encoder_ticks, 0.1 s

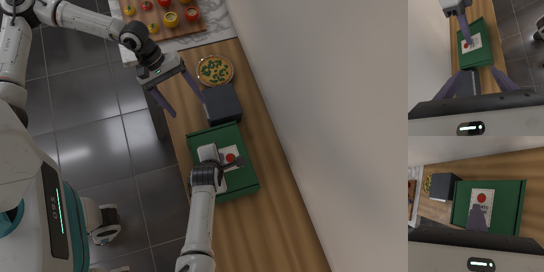R joints 105 7 -120 83 -83 34 81, 550 98 939, 31 43 -85, 1 -89 -45, 0. L joints 111 76 -114 110 -70 50 -69, 496 260 1010, 37 -50 -78, -91 -1 -42, 90. Torso joints 386. Base. Camera 404 -228 1962, 11 37 -92, 96 -28 0
3241,2126,681,2998,1101,2436,2967,0,3314,2911,753,3305,1250,2614,1258,90,386,0,0,2048

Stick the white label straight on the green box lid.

3261,2126,662,3043,1069,2417,3027,0,3314,2911,753,3305,1250,2615,1259,90,385,0,0,2048
